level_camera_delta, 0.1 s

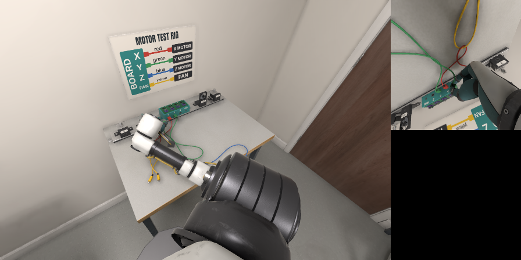R -137 550 569, 33 31 89, -60 79 -6, 0, tips 16 35 124, 16 57 125, 6 45 63, -10 42 56, -22 42 51. Base. Head -62 45. Camera 632, 2 71 70, 100 -3 0

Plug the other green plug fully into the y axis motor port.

R454499470503498483500t502516494i502485494m500500500r500500500l500500500 B500500500 E501500
